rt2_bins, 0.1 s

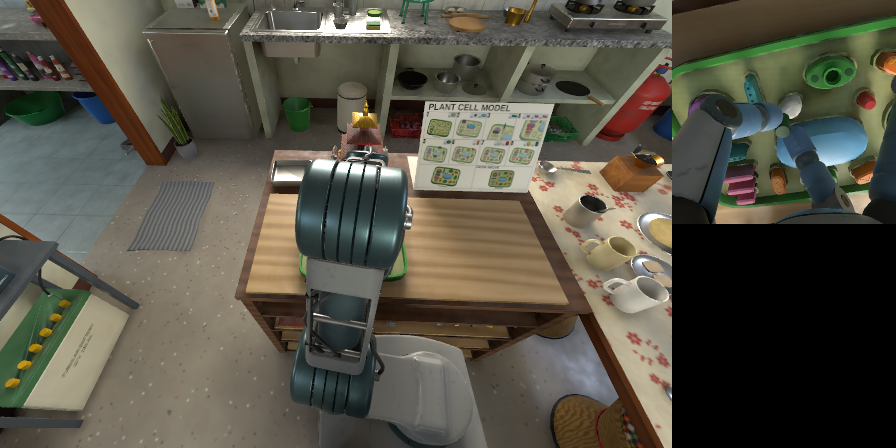R 411 100 107, 1 -1 -100, 84 54 0, 8, tips 0 -15 158, 112 0 148, 0 12 158, -116 0 145. Base. Camera 14 163 743, 60 0 -80, 0 -100 0

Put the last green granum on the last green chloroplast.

0 124 141 126 128 128 128 255 128 128 128 128 128 128 128 128 128 128 128 128 128 128 128
